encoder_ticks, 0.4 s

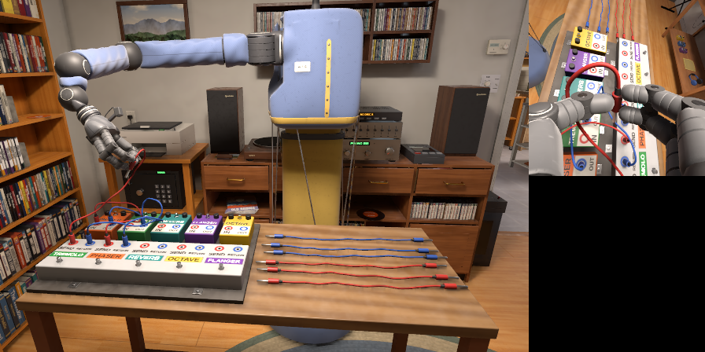R joints 83 79 -90 92 -60 38 103, 707 -542 271, 18 69 -70, 96 2 27, 6, tips 0 -15 159, 15 14 159, -15 13 161. Torso joints 822. Base. Camera 1542 -36 537, -94 -13 -33, -13 99 -1
2994,2946,1027,3092,1369,2477,3222,6,0,-15,159,15,14,159,-15,13,161,822,0,0,2048

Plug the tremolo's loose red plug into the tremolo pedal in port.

2910,2974,1043,3028,1458,2620,3428,0,0,-1,150,15,5,154,-15,-3,152,822,0,0,2048
